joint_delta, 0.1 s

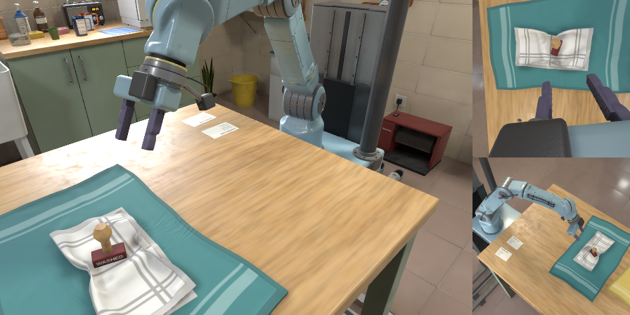R joints -16 31 0 67 -18 60 -12, 700 182 179, 50 12 -86, 22 -97 -1, 51. Torso joints 385. Base. Camera 896 604 415, -57 -64 -52, -74 67 -2

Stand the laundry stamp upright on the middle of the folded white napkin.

done
